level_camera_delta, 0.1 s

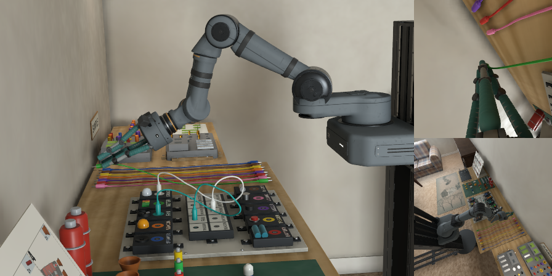R -307 420 1672, -88 46 -12, 44 89 13, 15. Camera 515, -1 21 98, 100 3 0

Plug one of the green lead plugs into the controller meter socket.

R515465487508487494485
